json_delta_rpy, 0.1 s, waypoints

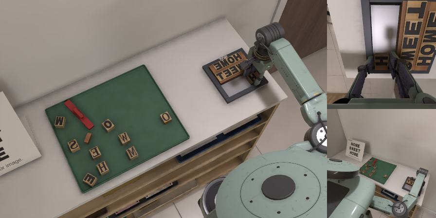R 533 -451 38, 0 0 -100, 99 -16 0, 41. Base. Camera 147 267 1226, 36 -27 -89, -61 -79 -1

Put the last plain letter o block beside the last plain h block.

{"arm": {"position": {"x": 0.0, "y": -0.1, "z": 3.9}, "rotation": {"roll": 0.1, "pitch": 0.3, "yaw": -0.4}}, "base": {"forward": -0.5, "left": -0.4, "turn_left": 0.0}}
